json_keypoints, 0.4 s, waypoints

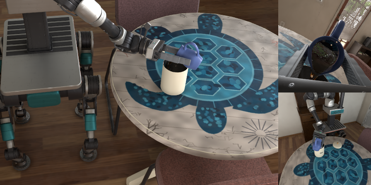R 417 604 904, 48 88 -5, 83 -44 33, 75. Camera 1593 123 1961, -68 17 -71, 19 98 5
{"arm": {"points": [360.1, 498.3, 909.0, 377.9, 624.3, 887.8, 457.0, 582.8, 919.4]}}

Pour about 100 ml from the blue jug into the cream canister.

{"arm": {"points": [359.1, 497.1, 897.0, 382.0, 621.9, 888.9, 450.9, 582.6, 917.9]}}
